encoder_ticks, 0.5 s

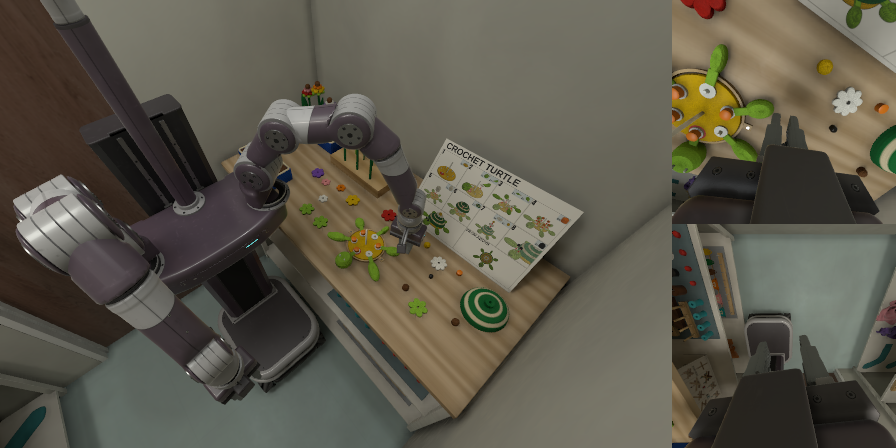R joints -10 14 43 93 0 29 0, 415 -124 122, 1 0 -100, 18 -98 0, 44. L joints 38 36 32 85 -7 24 76, 388 457 61, 2 7 -100, 95 30 4, 11. Torso joints 750. Base. Camera 668 -26 876, -49 37 -79, 65 76 -4
1932,2211,2537,3103,2049,2382,2047,44,2479,2454,2413,3015,1973,2319,2909,11,750,0,0,2048

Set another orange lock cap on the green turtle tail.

1932,2210,2537,3104,2049,2381,2048,44,2421,2648,2298,2771,1863,2420,2781,28,750,0,0,2048
